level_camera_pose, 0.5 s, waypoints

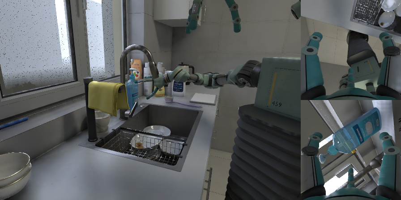R -38 245 1142, -86 37 36, -15 48 -87, 142, tips 0 -82 147, 71 41 147, -71 41 147. L 151 -51 539, 0 100 0, -39 0 92, 142, tips 0 82 147, 71 -41 147, -71 -41 147. Camera 635, 0 28 96, 100 -2 0
R491561535414537536485548413142t500500500i500500500m500500500 L538487385500600500461500592142t500500500i500500500m500500500

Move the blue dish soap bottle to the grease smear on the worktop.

R492568537416544532489545411142
